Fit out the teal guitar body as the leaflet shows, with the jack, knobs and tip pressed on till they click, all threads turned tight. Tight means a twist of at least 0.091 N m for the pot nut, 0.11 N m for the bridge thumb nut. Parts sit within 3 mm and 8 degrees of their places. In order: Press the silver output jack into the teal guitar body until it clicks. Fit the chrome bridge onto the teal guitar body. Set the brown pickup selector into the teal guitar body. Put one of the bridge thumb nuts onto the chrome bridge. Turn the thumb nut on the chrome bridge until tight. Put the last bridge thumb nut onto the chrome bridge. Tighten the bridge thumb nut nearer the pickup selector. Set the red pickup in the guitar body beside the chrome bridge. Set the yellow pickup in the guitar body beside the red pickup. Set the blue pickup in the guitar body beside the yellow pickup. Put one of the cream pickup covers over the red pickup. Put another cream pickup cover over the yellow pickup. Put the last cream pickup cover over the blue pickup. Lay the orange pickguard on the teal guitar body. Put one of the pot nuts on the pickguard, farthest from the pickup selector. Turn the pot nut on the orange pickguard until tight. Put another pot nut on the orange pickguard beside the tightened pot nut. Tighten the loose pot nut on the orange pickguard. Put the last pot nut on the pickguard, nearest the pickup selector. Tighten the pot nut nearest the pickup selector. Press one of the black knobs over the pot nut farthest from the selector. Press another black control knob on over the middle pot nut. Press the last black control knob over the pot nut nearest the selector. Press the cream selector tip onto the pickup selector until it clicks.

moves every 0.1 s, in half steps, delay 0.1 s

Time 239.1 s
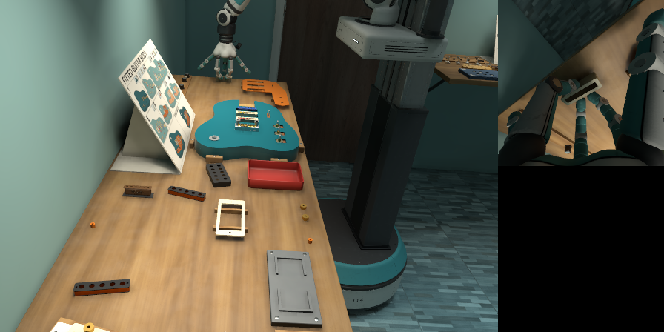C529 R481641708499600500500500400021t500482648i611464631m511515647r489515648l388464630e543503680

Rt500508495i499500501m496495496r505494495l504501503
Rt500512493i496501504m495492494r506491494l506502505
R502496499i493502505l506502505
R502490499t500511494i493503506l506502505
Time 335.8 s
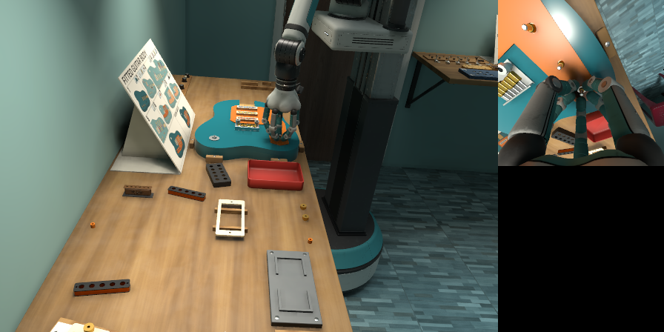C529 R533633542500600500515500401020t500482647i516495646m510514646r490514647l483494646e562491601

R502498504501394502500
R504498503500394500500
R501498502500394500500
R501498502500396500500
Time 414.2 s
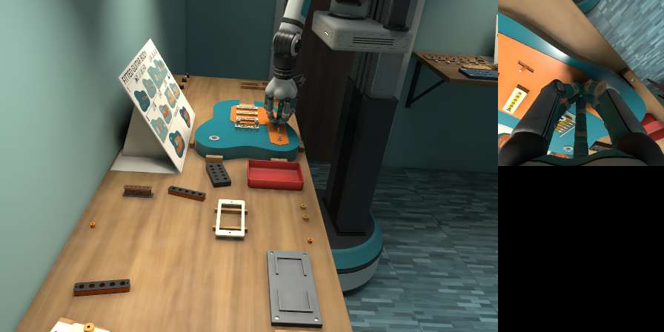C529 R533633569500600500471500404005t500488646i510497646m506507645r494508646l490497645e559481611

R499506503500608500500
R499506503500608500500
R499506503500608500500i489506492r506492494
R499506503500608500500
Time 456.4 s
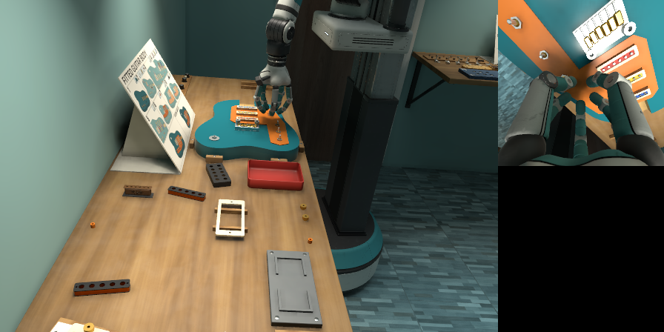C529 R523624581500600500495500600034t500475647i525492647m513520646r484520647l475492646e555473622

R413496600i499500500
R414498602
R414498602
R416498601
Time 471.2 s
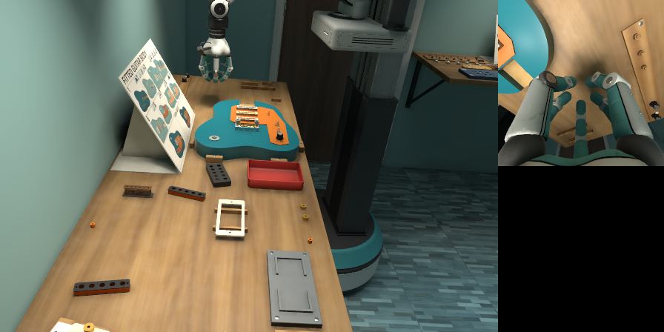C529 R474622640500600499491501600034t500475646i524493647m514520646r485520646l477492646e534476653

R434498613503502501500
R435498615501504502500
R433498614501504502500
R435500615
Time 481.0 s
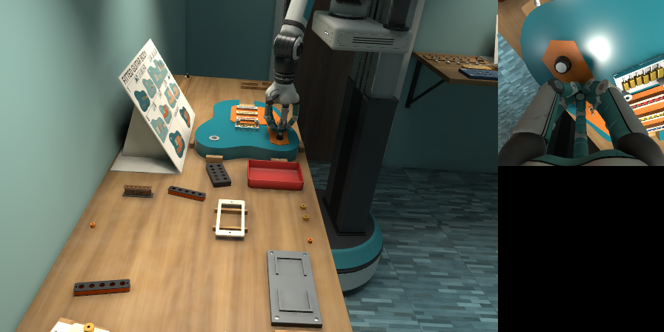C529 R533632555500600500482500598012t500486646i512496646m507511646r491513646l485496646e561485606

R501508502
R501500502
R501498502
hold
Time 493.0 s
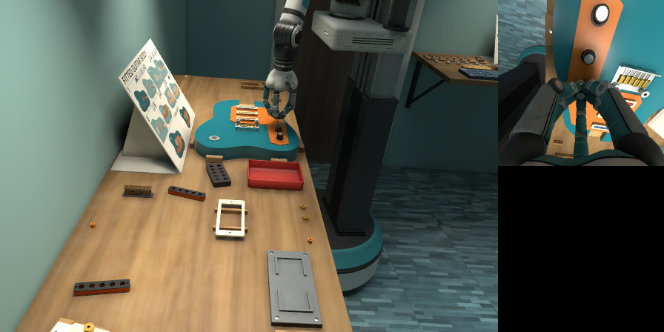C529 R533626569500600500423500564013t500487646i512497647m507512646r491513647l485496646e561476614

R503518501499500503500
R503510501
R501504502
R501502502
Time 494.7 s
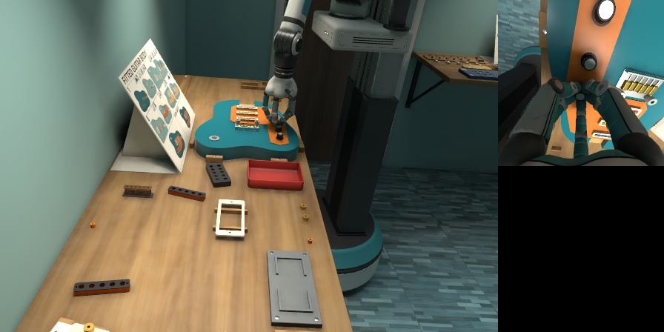C529 R533632569499600500423499564013t500486646i512497646m507512645r491512646l485496646e560480611

R502500504
R502498504
hold
hold
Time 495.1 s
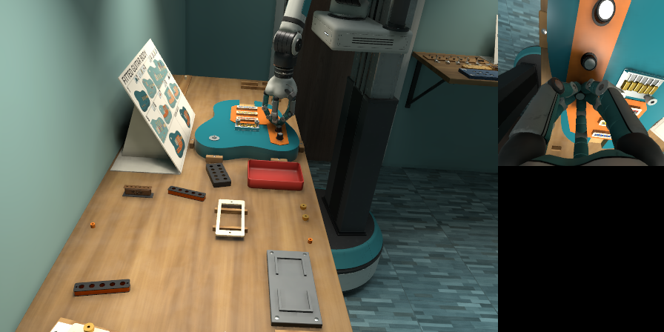C529 R533632569499600500423499564013t500486646i512496646m507512645r491513646l485495646e560480611

Rt500506497i491503495m495493496r506491495l509503496
Rt500501500i499500500m499500500r500499500l501500500
Rt500499500i501500500m500501500r500501500l499500500
Rm500500499r500500499
Rt500499499i500500499m500500499r500500499l500500499
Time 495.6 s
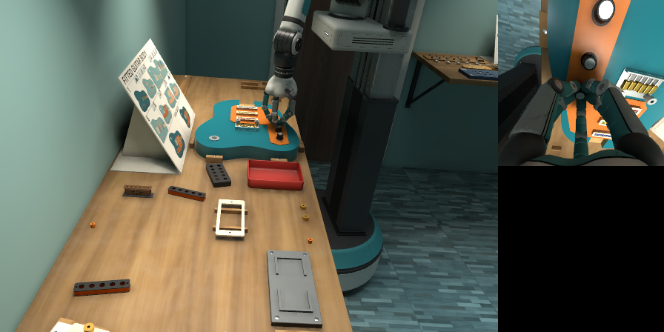C529 R533632569499600500423500564017t500484646i514496647m508513646r490514647l483495647e560480611

Ri500500499m501501499r499501499l499500499
Rt500495500i505498500m503504500r497504500l495499500
Rt500493500i509497500m505506501r496505500l493498500
Ri509497500m504504501l495498500
Ri505498501m503502501r498502501l498499501
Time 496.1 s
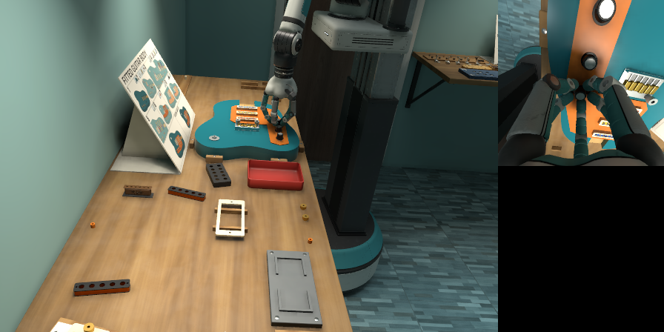C529 R533632569499600500423500564027t500479646i519494646m511517646r488518646l478494646e560480611

R501486502t500499501l501500501
R501466502
R488452520i499500500r500499500l501500500
R464452556
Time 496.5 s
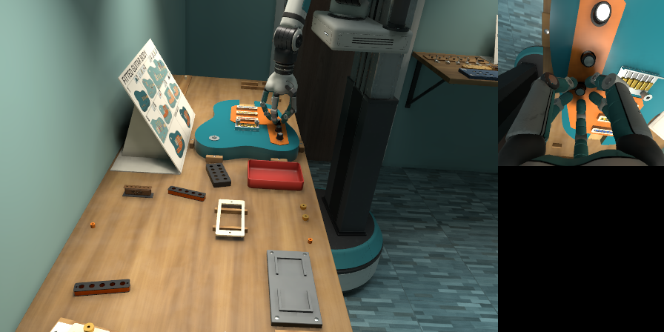C529 R533628569499600499423500564031t500477647i523493647m513518646r486519647l478493647e561478613

R442464586
R430480602
R427492608502500499500
R427496608
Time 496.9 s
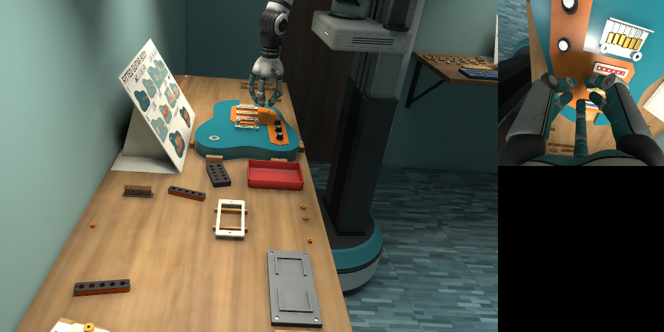C529 R518622590500600499423500564030t500477647i522493647m513518646r486519647l478493647e554470627

R427498608
R425498609
R426498611
R426498611
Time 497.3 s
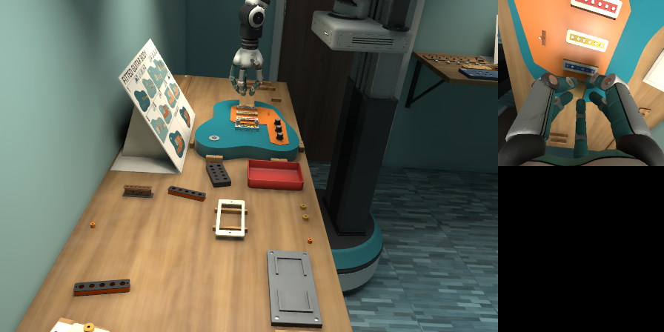C529 R504621610500600499423500564030t500477647i522493647m513518646r486519647l478493647e548470636

R426500611
R425500609
R425498609
R425498609
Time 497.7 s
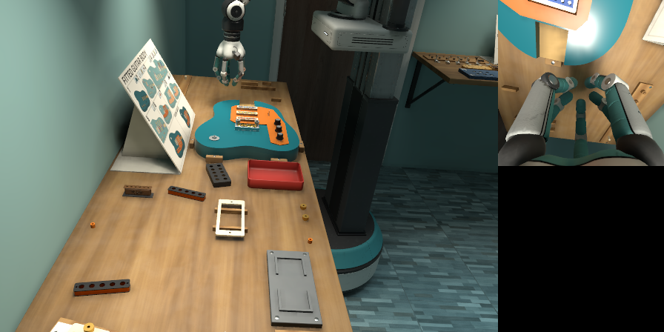C529 R486621636500600499423500564030t500477647i522493647m513518646r486519647l478493647e538472652

R426498611
R426498611
R425498609
R425498609
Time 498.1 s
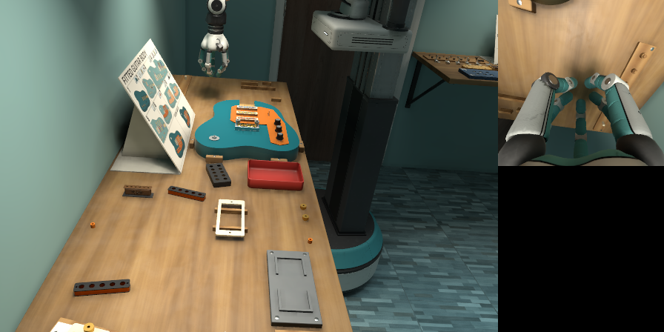C529 R469621659500600499423500564030t500477647i522493647m513518646r486519647l478493647e531477664

R425498609
R425498609
R427500608
R428502610
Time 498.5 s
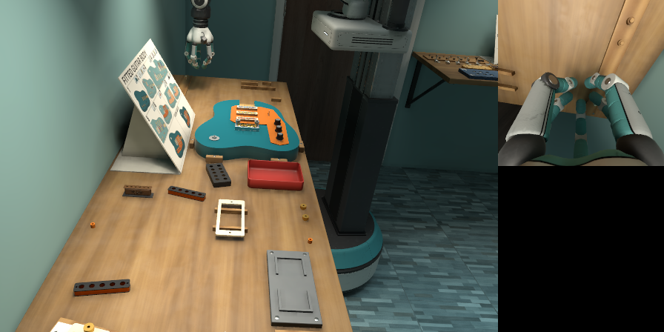C529 R455621679500600499423500564030t500477647i522493647m513518646r486519647l478493647e526483673

R431512604
R437528594
R455540568
R475542539
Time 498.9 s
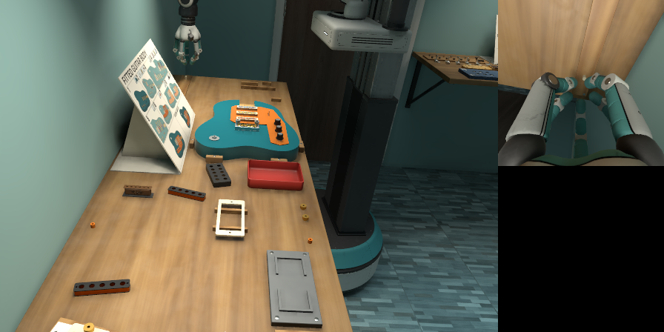C529 R440626700500600499423500564030t500477647i522493647m513518646r486519647l478493647e519496684

R492532514
R499514503
hold
hold
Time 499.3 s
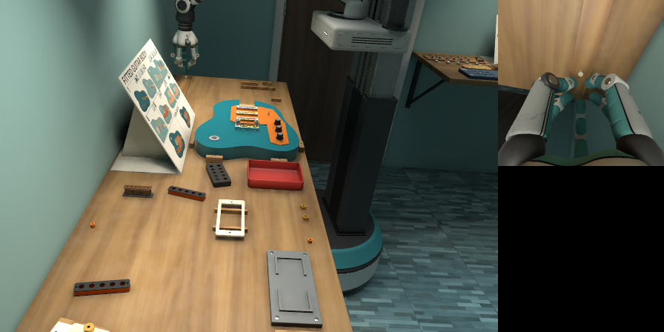C529 R438631703500600500423500564030t500477647i522493647m513518646r486519647l478493647e516504687

hold
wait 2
R504498498
hold
hold
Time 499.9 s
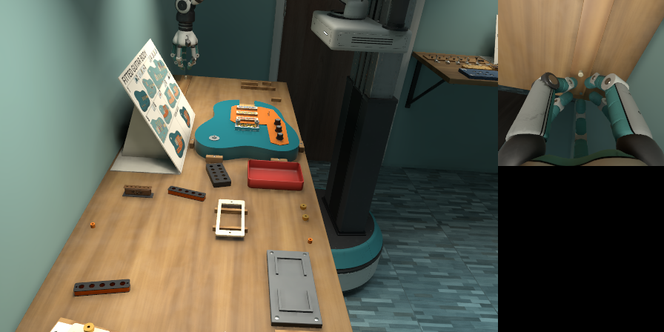C529 R438631703500600500423500564030t500477647i522493647m513518646r486519647l478493647e516504687

R502498499
hold
R502500499
R504510491
R505524484
R506536481
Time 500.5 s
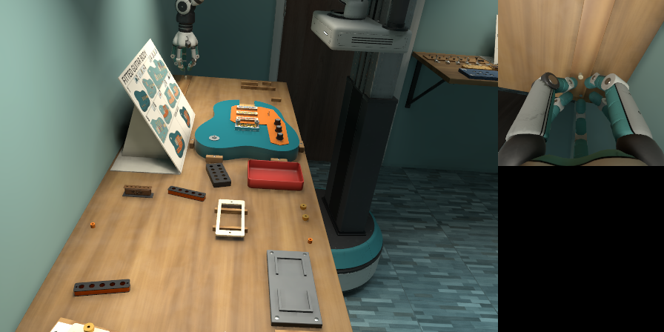C529 R439634701500600500423500564030t500477647i522493647m513518646r486519647l478493647e515505686

R506540485500500500500
R504534491
R503524496
hold
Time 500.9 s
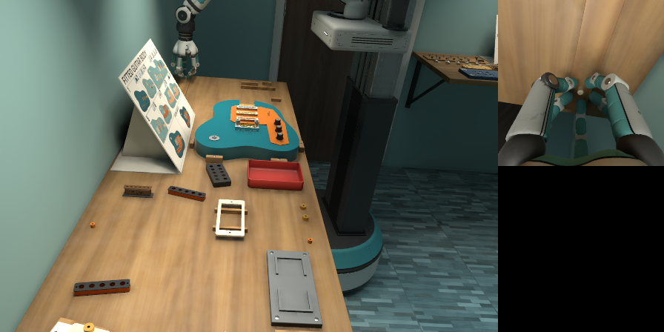C529 R439641699500600500423500564030t500477647i522493647m513518646r486519647l478493647e514509685

R503502501
hold
hold
Rt500504500i496501500m498497500r503497500l504501500
Rt500506500i495502500m497496500r504495500l505502500
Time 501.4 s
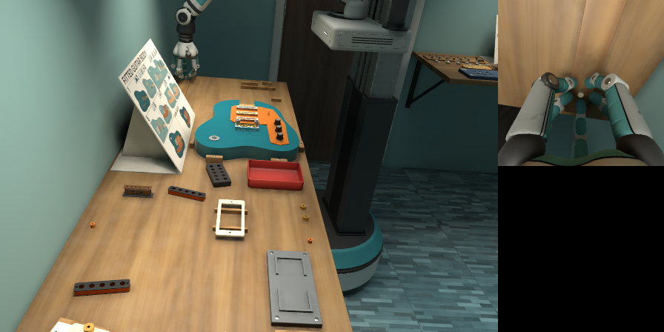C529 R439642699500600500423500564029t500478647i521493647m513518647r487518647l479493647e513510685

Rt500506500i494502500l505502500
Rt500506500i494502500m497496500r504495500l506502500
Rt500506499i494502499m497496500r504495499l506502499
Rt500506499i494502499m497496500r504495499l506502499
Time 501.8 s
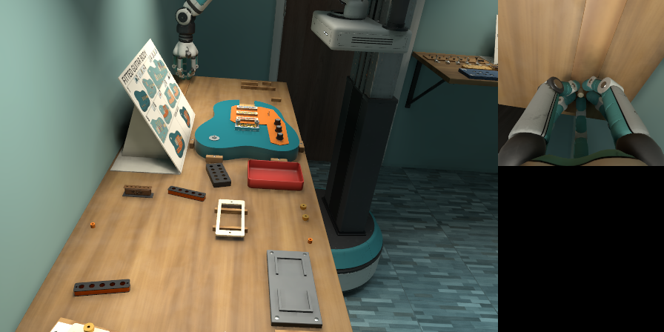C529 R439642699500600500423500564017t500485647i515495647m510514647r491513647l485495647e513510685

Rt500505500i494502500m497496500r504495500l506502500
Rt500504500m497496500r503495500
Rt500499500i498500500m497495500r500499500l506501500
Ri499500499m497496499r500500498l501500499
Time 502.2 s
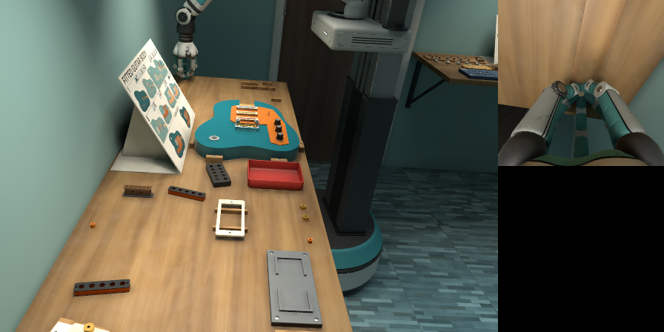C529 R439642699500600500423500564009t500489647i511496648m507510648r493510648l489497648e513510685

Rt500505498i493502496m496495497r505493496l507502496
Rt500509496i488504493m494492493r508489493l511504493
R503494501t500508497i490504495m495493494r507491495l510503494
R503486501t500506497i492503495m496494495r505493495l508503495
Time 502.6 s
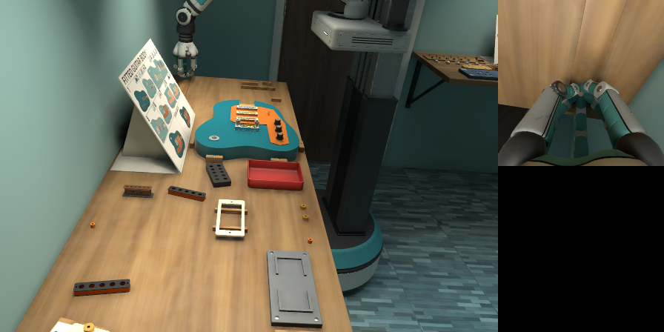C529 R439642699500600500423500564006t500489647i510496647m507509647r494509647l490497647e513510685

R502468499i492503496r505493496
R504446495m496494496
R518430479
R540424453
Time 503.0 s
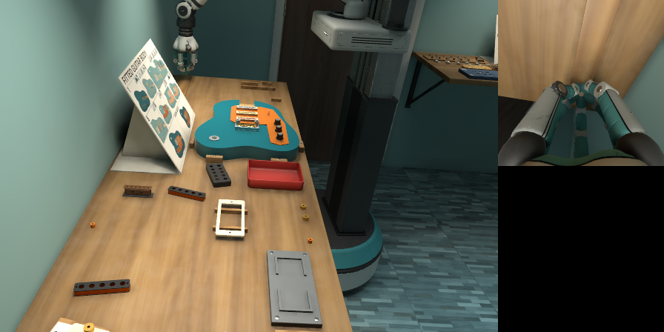C529 R440632697499600500423500564007t500489647i511497648m507509647r494509648l490497647e516501684

R561436428
R574460410i490503495r506491495
R582484400t500506497i490503494m495493496r506491494l509502495
R583494398t500507496
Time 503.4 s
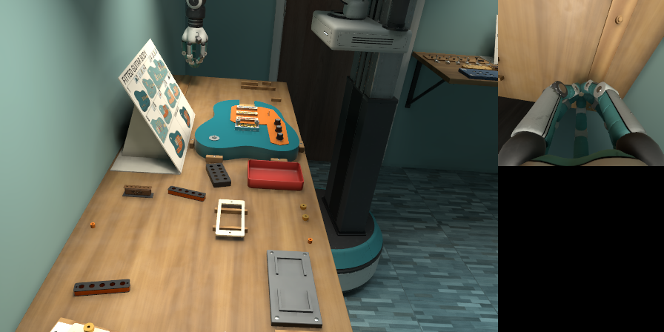C529 R453623682499600500423499564007t500489647i510497648m507509647r494509648l490497647e523488677

R584498399i490504494m495493495r507490493
R584498399499500498500i489504494l510503495
R584498399
R584498399
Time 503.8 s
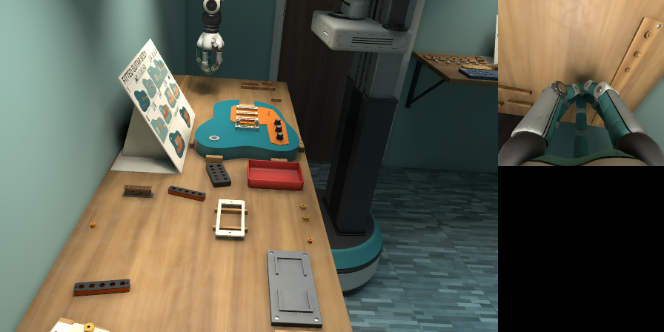C529 R470623660500600500423499564006t500489647i510497647m507509647r494509648l490497647e530478666

R584498399
R584498399
R585498401
R583498402
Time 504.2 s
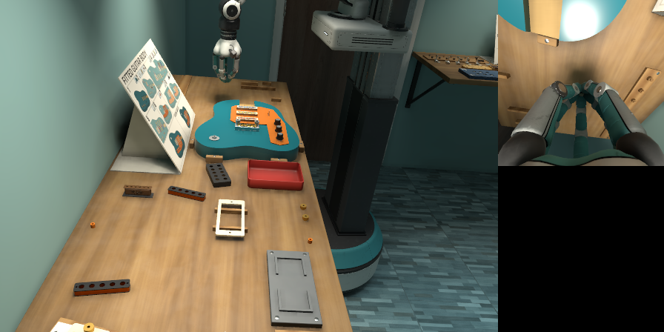C529 R491623636500600501423499564006t500489647i510497648m507509647r494509648l490497648e539471651

R582500400
R584498399
R584498399
R582498400
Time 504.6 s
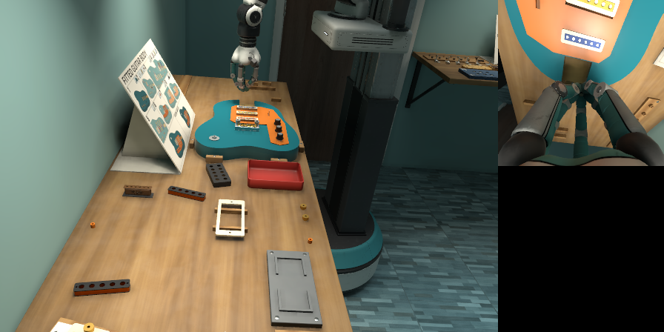C529 R508623614500600501423499564006t500489647i510497648m507509647r494509648l490497648e548469638

R580502404m495494496r508489492
R576506410
R561510428
R541516450
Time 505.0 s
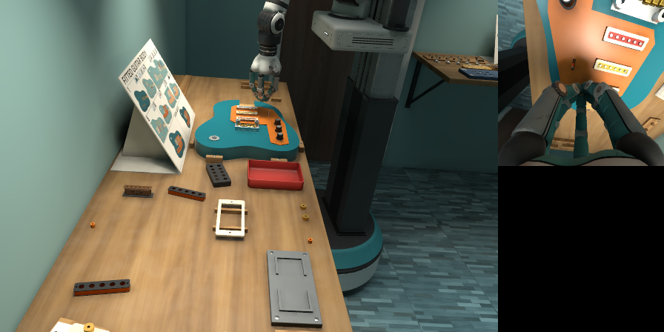C529 R523624597500600501423499564006t500489647i511497648m507509647r494509647l490497648e554469629

R522514474
R509506491
R502500499
hold
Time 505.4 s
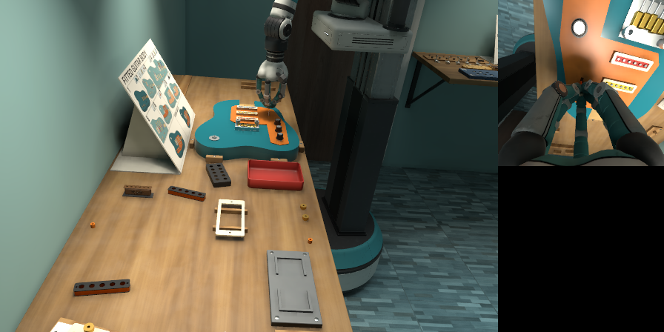C529 R527626592500600500423500564006t500489647i511497648m507509647r494509647l490497648e556471624

hold
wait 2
R500498504i489505493m496494496
hold
hold
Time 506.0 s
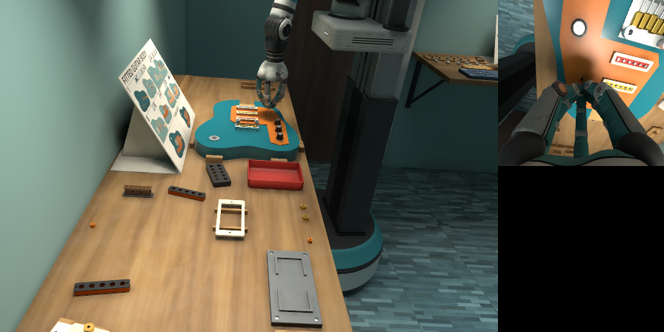C529 R527626592500600500423500564006t500489647i511497648m507509647r494509647l490497648e556471624

hold
R502508504
R502516504
R502512504
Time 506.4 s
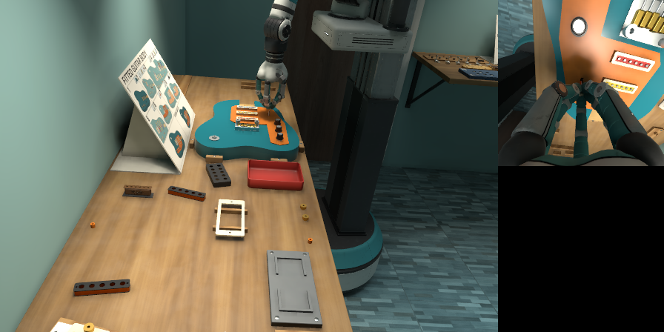C529 R527628592500600500423500564006t500489647i511497647m507509647r494509647l490497648e555472624

R502504504
R502500504
R501500502t501508496r508489492l509503495
R500500500
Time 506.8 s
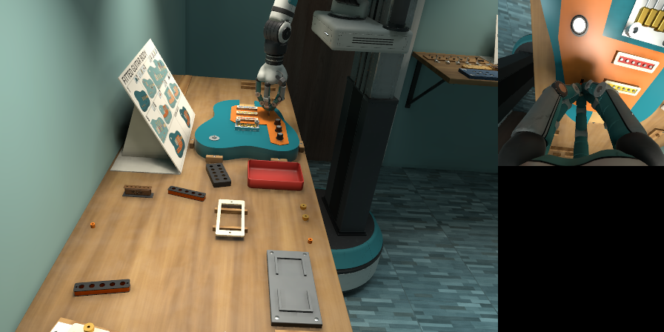C529 R527629592500600500423500564006t500490647i511497647m507509647r494509647l490497648e555473623

hold
R503500501
R503502501
hold
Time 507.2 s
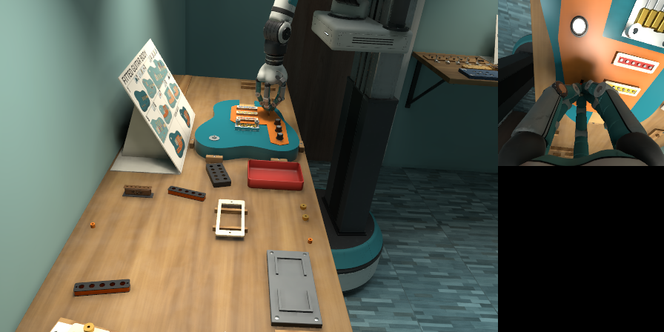C529 R527629592500600500423500564006t500490647i511497647m507509647r494509647l490497648e555473623

R501502502
hold
R502502504
hold
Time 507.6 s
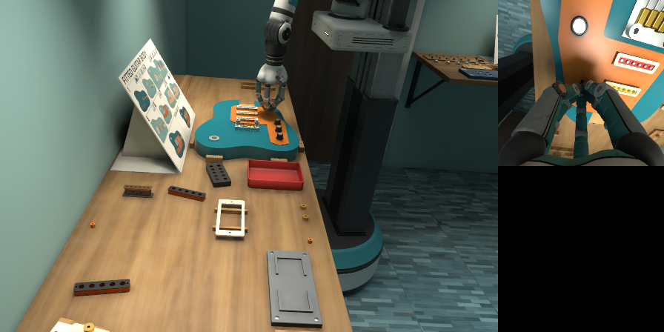C529 R527629592500600500423500564006t500490647i511497647m507509647r494509647l490497648e554473623

hold
hold
R500498504
hold
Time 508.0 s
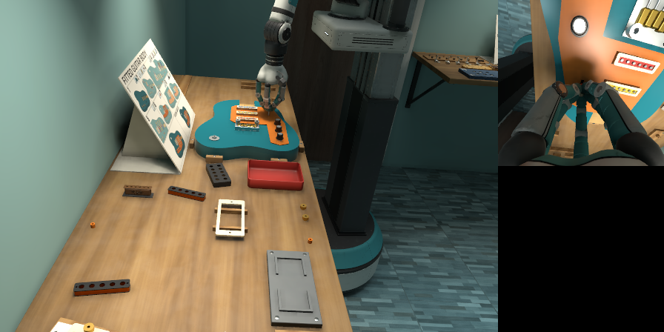C529 R527629592500600500423500564006t500490647i511497647m507509647r494509647l490497648e554473623

R499500503
R500500500
R502500499
hold
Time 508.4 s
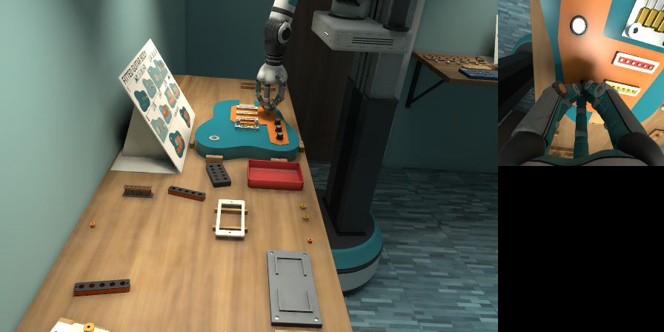C529 R527629592500600500423500564006t500490647i511497647m507509647r494509647l490497648e554473623

R503500501
R504500503
R503500505
hold
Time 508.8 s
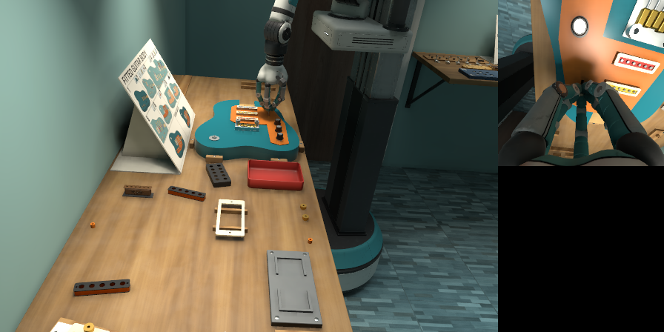C529 R527629592500600500423500564006t500490647i511497647m507509647r494509647l490498648e555473623

R500500504
R497500504
R498500501
R499500498
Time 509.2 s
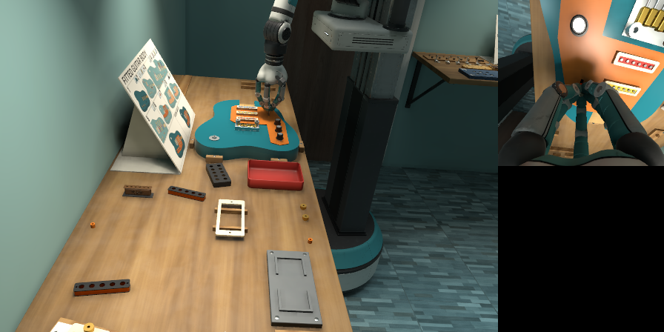C529 R527629592500600500423500564006t500490647i511497647m507509647r494509647l490497648e554473623

R501500497
R504500500
R507500501t501508496i488504493m494494496l509501495
R505500504
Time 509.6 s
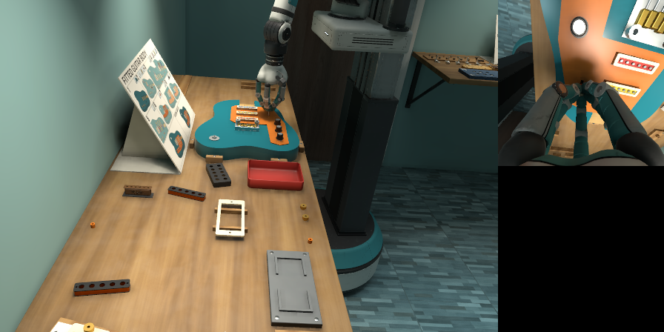C529 R527629592500600500423500564006t500490647i511497647m507510647r494509647l490497647e555473623

R502500508
R501502506
R499502503
hold
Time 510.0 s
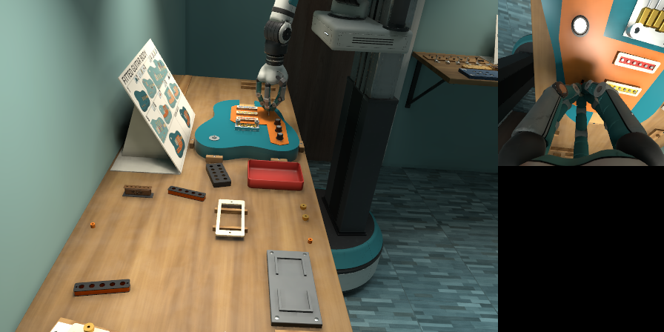C529 R527629592500600500423500564006t500490647i510497647m507510647r494509647l490497648e555473623

R501502502
hold
R501502502
Rt501509495i486505492m495492495r509487491l511502494
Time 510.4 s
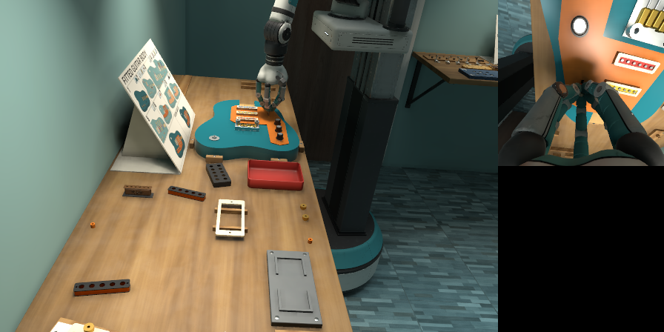C529 R527629592500600500423500564006t500490647i510497647m507510647r494509647l490497648e554473623

Rt501513491i481507487m491487491r513483486l517504489
Rt501515491i479507486m490486490r514481485l519504488
Rt501514491r514481484
Rt501514492
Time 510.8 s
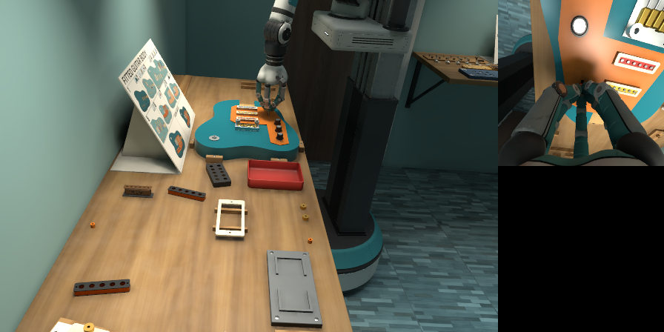C529 R527629592500600500423500564005t500490646i510497647m506509647r495509647l491497647e554473623

R501506502t501514492r514481484l517505489
R501508502t501514491
R501512502t501514491
R501514502t501514491m491486490
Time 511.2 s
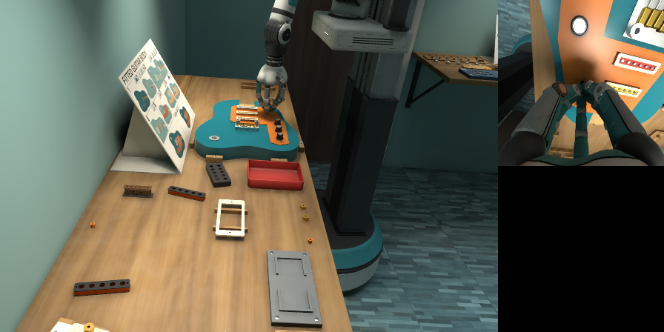C529 R527630592500600500423500564005t500491646i510497647m506509647r495509647l491497647e554474622

R502514504t501514491
Rt501514491
R501506502t501514491i479508486
Rt501514491
R501502502t501514491
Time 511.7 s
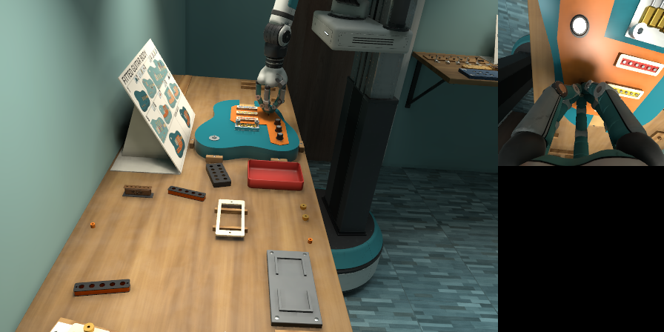C529 R527631592500600500423500564005t500491646i510497647m507509647r495509647l491497647e554475622

R501498502t501514491
R501496502t502514491
Rt502514491
R502498504t502514491
Rt502514491i479508485r514480483
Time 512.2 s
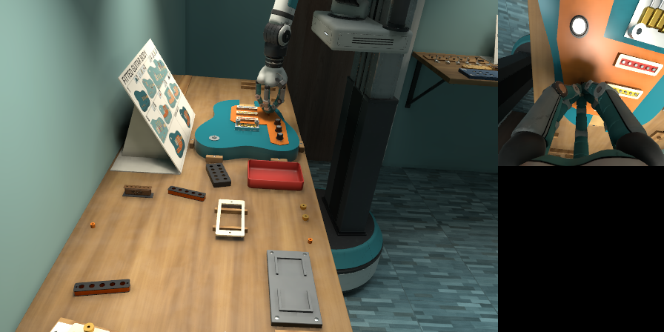C529 R527631592500600500423500564005t500490646i510497647m507509647r495509647l491497647e554474622

Rt502514491
Rt502514491
Rt501507496i489504493m495493495r508490492l509503495
Rt500501500i500500501m500499500r501500500l501500500
Rt500499500i501500500m500501500r500501500l499500500
hold
Rt500499499i500500499m500500499r500500499l499500499
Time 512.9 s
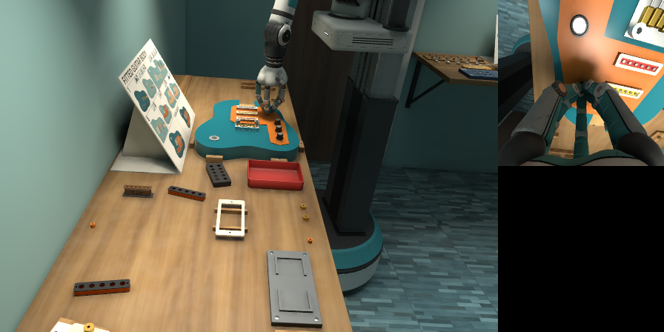C529 R527631592500600500423500564009t500488647i512497648m508511647r494511648l489497647e554474622

Ri501500499m501501499r499500499
Rt500495499i505498499m503504499r497504499l495498499
Rt500491500i509497499m505506500r494507499l492497500
Rt500489500i510496499m506508500r493508500l490496500
Rt500489500i510496500m506509500r493509500l489496500
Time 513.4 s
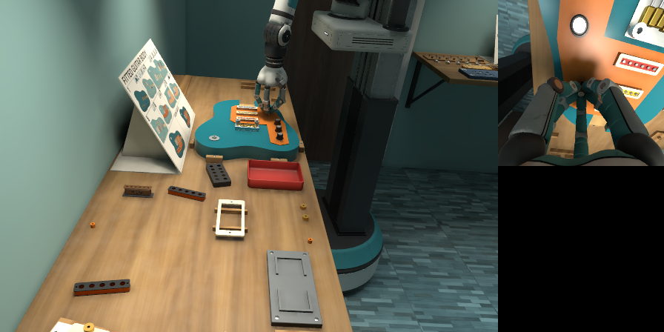C529 R527631592500600500423500564017t500484646i516495647m510514646r491513646l485495646e554474622

Rt500490500i510496500m506509500r493509500l489496500
Rt500489500i510497500m507509500r493509500l489496500
Rt500489500i511497500m507509500r493509500l489496500
Rm505507500r495507500l491497500
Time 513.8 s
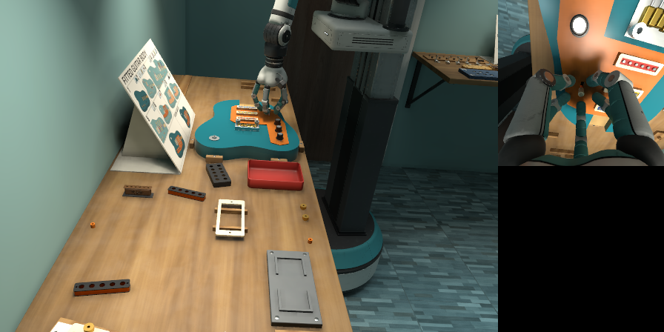C529 R527631592500600500423500564044t500470646i528491646m517524646r483524646l472491646e554474622

hold
Ri502499500
R501488502l499500500
R501470502
